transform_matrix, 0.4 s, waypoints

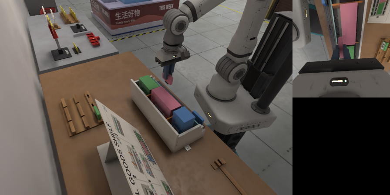R 407 54 220, 1 0 -100, 95 32 1, 12. Base. Camera 630 627 665, -16 -71 -69, -98 20 2
matrix: -0.317 0.949 0.010 0.407 0.949 0.317 -0.004 0.054 -0.007 0.009 -1.000 0.220; gripper: 0.012
base: 0.000 0.000 0.000

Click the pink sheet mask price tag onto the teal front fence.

matrix: -0.317 0.949 0.003 0.342 0.949 0.317 -0.001 0.082 -0.002 0.003 -1.000 0.171; gripper: 0.000
